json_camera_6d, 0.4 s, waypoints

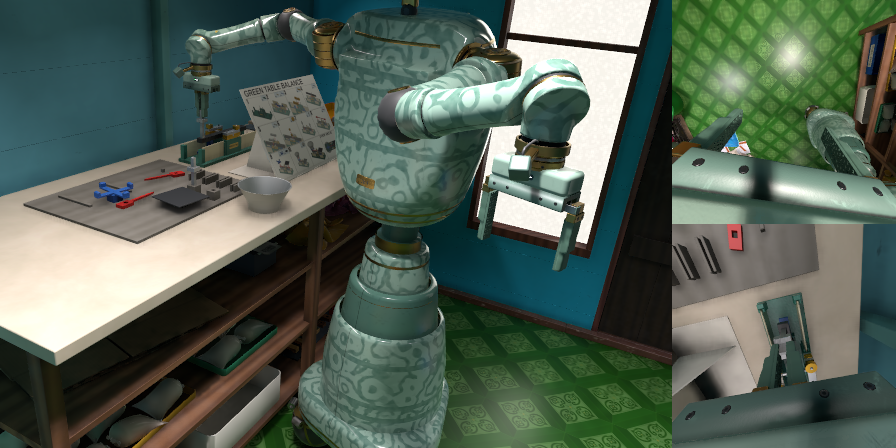R -427 -354 1882, -7 92 39, -88 -24 41, 9. L 260 30 829, -7 92 39, -67 -33 66, 110. Base. Camera 603, 7 -92 -39
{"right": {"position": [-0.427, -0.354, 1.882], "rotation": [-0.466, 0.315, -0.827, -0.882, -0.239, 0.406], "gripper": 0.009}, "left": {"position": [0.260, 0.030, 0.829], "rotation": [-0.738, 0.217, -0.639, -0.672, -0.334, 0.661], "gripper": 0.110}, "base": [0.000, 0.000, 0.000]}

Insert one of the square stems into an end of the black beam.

{"right": {"position": [-0.428, -0.345, 1.887], "rotation": [-0.466, 0.315, -0.827, -0.882, -0.238, 0.406], "gripper": 0.000}, "left": {"position": [0.260, 0.030, 0.829], "rotation": [-0.737, 0.217, -0.640, -0.672, -0.334, 0.661], "gripper": 0.110}, "base": [0.000, 0.000, 0.000]}
